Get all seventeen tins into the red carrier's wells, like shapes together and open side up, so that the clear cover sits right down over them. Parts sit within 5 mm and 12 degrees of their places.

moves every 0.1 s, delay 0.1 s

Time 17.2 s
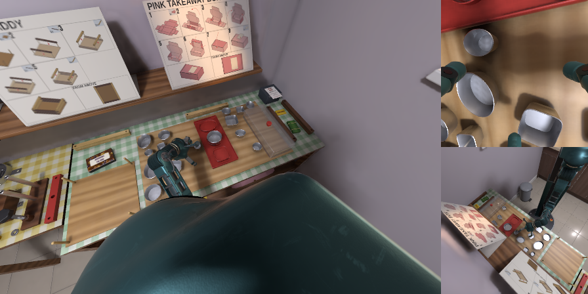C559 R454669340509595530471531409121t500431652i560534652m440534652e479644257 E458559

R463499459497501500500
R463498460498501501500
R463498460498502501500
R463499460
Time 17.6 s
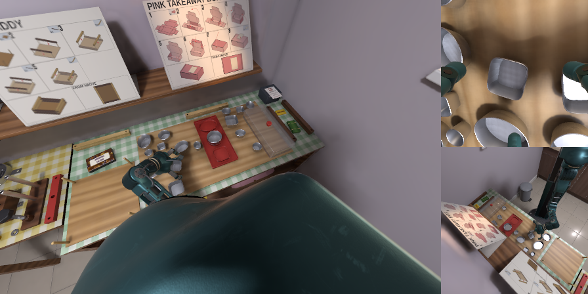C559 R438669322509596527469529409121t500431652i560534652m440534652e475644253 E458559

R464499461498501500500
R469501467
R476504475498501500500
R486509485
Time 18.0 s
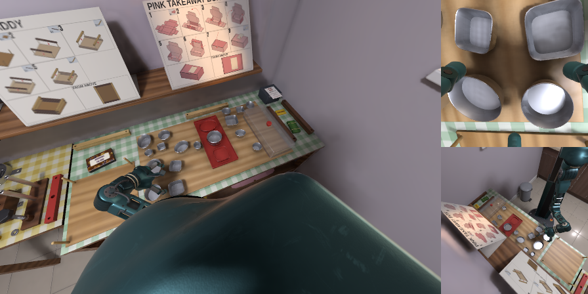C559 R423668306509596526468528409121t500431652i560534652m440534652e468643251 E458559

R494513494
R499510498
hold
hold
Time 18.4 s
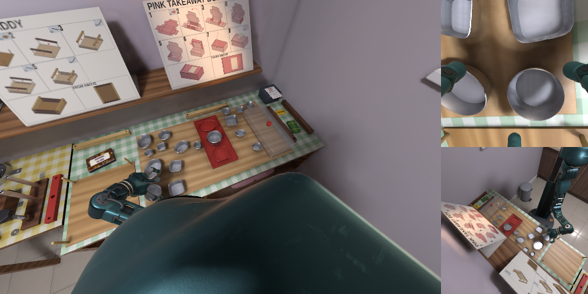C559 R419673302510596525467527409121t500431652i560534652m440534652e466643250 E458559

hold
R500509501t500509500i495497500m506497500
R501518501500500501500t500515500i490494500m510494500
R501517501i489494500m511494500
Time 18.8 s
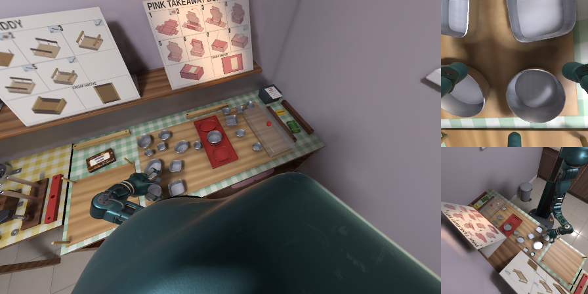C559 R419675302510596525467526409114t500436652i557533652m443533652e467643250 E458559

R500511500t500506500i489494500m510494500
R500505500i495497500m505497500
Rt500502500i496498500m504498500
Rt500494500
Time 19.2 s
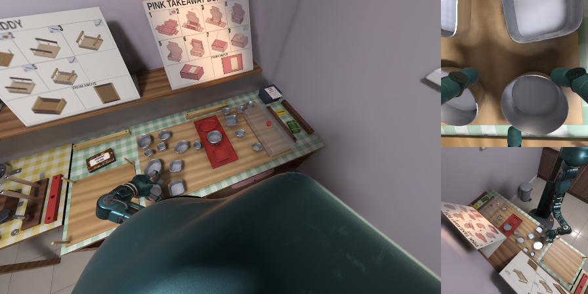C559 R419679302509597525467526409093t500446652i547527652m453527652e468643250 E458559

Rt500497500i492496500m508495500
Rt500503500i487492499m513492499
R500499500t500508500i484491498m516491498
R501492501t500507500
R503483504
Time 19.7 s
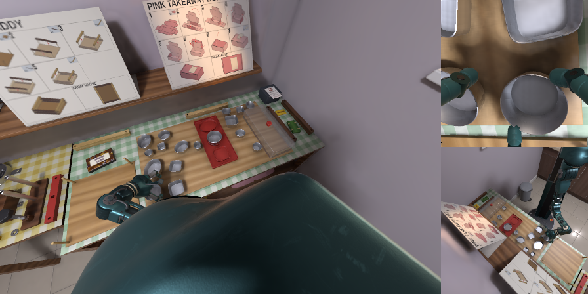C559 R419679302509597524467526409089t500447653i546526652m454526652e468643250 E458559

R510476511t500499500i499499500m501499500
R518475519t500499500
R524482526i498499500m502499500
R528490532i497498500m503498500
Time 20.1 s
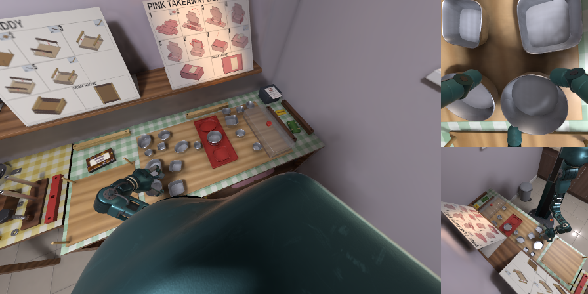C559 R423670307509597524467526409090t500449653i547527652m453527652e469643252 E458559

R532495536i496498500m504498500
R534497538
R534499538i495497500m505497500
R534499538
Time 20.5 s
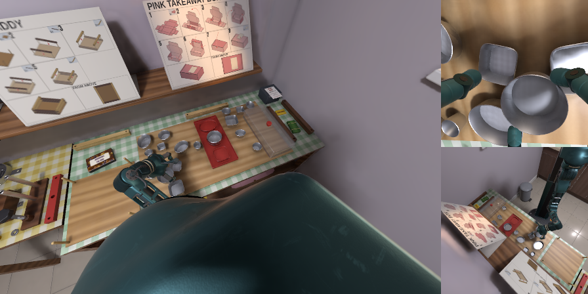C559 R437667322509597524467525409089t500449653i547527652m453527652e473644255 E458559

R535498538i494497500
R535498538m506497500
R534499539
R534499539i494496500m507496500
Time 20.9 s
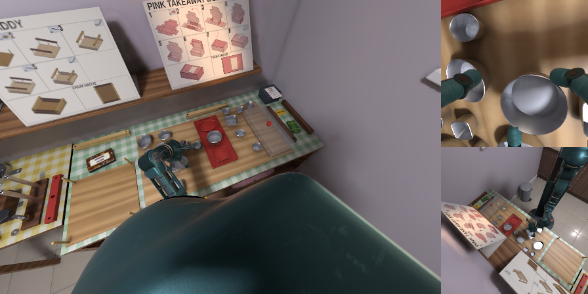C559 R452667338509597524467525409089t500449653i546527652m453527652e477643260 E458559

R534498539i493496500
R534498538m507496500
R534499538
R534499539i492496500m508495500
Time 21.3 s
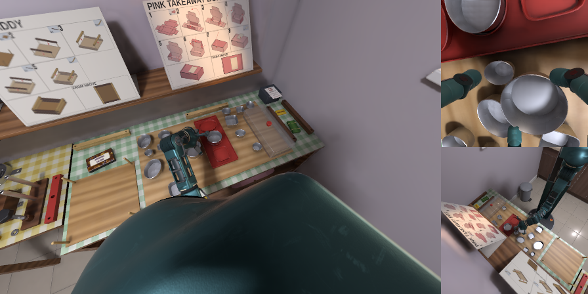C559 R468666355509597524467525409089t500449653i546527653m454527653e480641269 E458559

R534498539
R534499538i492495499
R532499536i491495499m509495499
R528499532
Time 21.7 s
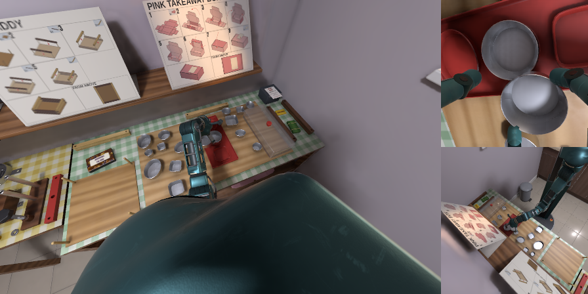C559 R483666372509597524467525409089t500449653i546527653m454527653e483637281 E458559

R521499524i491495499
R514500516m510494499
R506500508i490494499
hold
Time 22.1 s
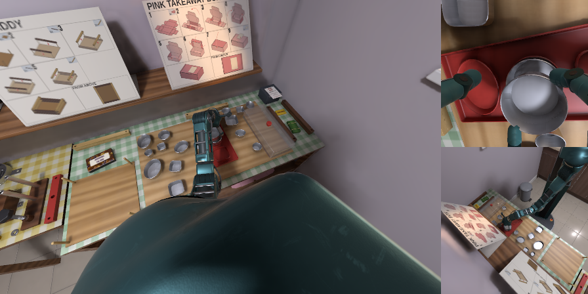C559 R493666382509597524467526409088t500449653i546527653m454527653e487632289 E458559

hold
Rm511494499
Ri489494499
R501503499t500497500i491495499m509495499
